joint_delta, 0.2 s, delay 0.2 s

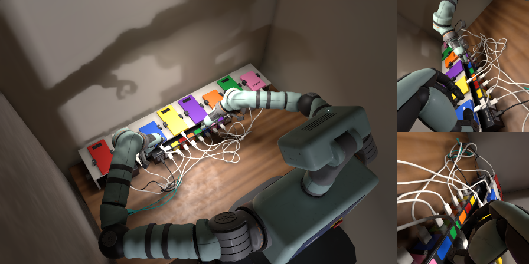R joints 55 36 -59 80 93 -53 -43, 535 -52 893, 35 2 -94, -4 100 1, 3, tips 16 28 91, 15 48 91, 6 37 53. L joints 48 67 -38 103 120 -77 -17, 473 228 1042, 9 2 -100, -26 97 0, 9, tips 15 -24 90, 14 -55 92, 5 -36 62. Torso joints 316. Base. Camera -86 446 2074, 44 -32 -84, -56 -83 2

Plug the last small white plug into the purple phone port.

R500500501499498502496497t500506497i501493497m500500500 L500500500500500500500499t500500500i500500500m500500500 B500500500
